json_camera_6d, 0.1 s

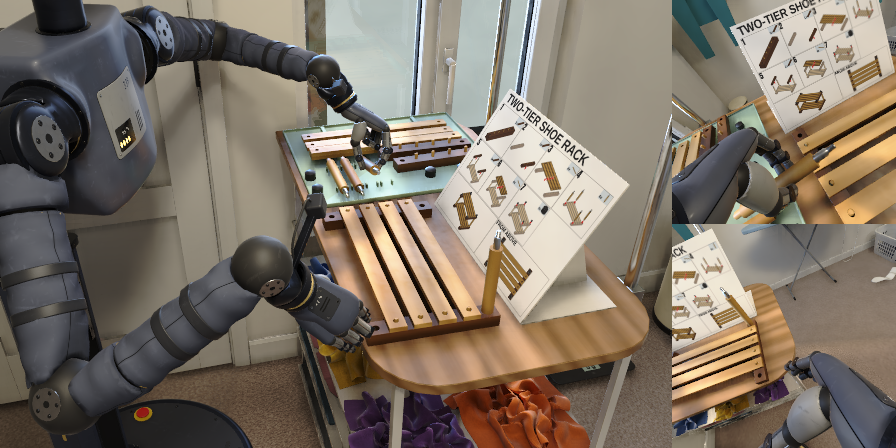R -8 116 997, -10 14 99, 87 50 2, 96, tips 15 -12 123, 21 106 124, 4 106 125, -13 107 122, -28 104 102. L 77 -131 1480, -1 97 25, -99 3 -15, 16, tips 15 -28 124, 23 -60 125, 5 -60 125, -10 -42 56, -22 -42 51. Base. Camera 806, -1 -84 -55
{"right": {"position": [-0.008, 0.116, 0.997], "rotation": [0.487, -0.857, 0.169, 0.868, 0.497, 0.017], "gripper": 0.096, "thumb": [0.015, -0.012, 0.123], "index": [0.021, 0.106, 0.124], "middle": [0.004, 0.106, 0.125], "ring": [-0.013, 0.107, 0.122], "little": [-0.028, 0.104, 0.102]}, "left": {"position": [0.077, -0.131, 1.480], "rotation": [0.155, 0.251, -0.955, -0.988, 0.032, -0.152], "gripper": 0.016, "thumb": [0.015, -0.028, 0.124], "index": [0.023, -0.060, 0.125], "middle": [0.005, -0.060, 0.125], "ring": [-0.010, -0.042, 0.056], "little": [-0.022, -0.042, 0.051]}, "base": [0.000, 0.000, 0.000]}

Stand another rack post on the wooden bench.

{"right": {"position": [-0.009, 0.116, 0.997], "rotation": [0.487, -0.857, 0.169, 0.868, 0.497, 0.017], "gripper": 0.096, "thumb": [0.015, -0.012, 0.123], "index": [0.021, 0.106, 0.124], "middle": [0.004, 0.106, 0.125], "ring": [-0.013, 0.107, 0.122], "little": [-0.028, 0.104, 0.102]}, "left": {"position": [0.076, -0.115, 1.430], "rotation": [0.123, 0.113, -0.986, -0.992, -0.007, -0.125], "gripper": 0.002, "thumb": [0.017, -0.048, 0.118], "index": [0.022, -0.051, 0.122], "middle": [0.005, -0.050, 0.121], "ring": [-0.011, -0.043, 0.056], "little": [-0.021, -0.041, 0.051]}, "base": [0.000, 0.000, 0.000]}
